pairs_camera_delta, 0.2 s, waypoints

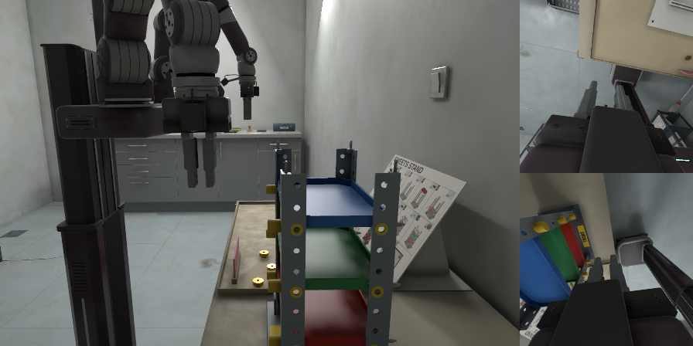R -90 8 539, 2 98 21, -100 2 1, 16. L -48 -222 1360, 1 98 21, 0 21 -98, 34. Base. Camera 444, -1 -98 -20

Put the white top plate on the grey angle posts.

R: position x=+1 y=-6 z=+8 rotation rx=-0.3 ry=+0.0 rz=-0.1 | L: position x=+1 y=+1 z=+10 rotation rx=-0.4 ry=+0.0 rz=+0.1 | base forward=+13 left=+81 turn_left=-0.2
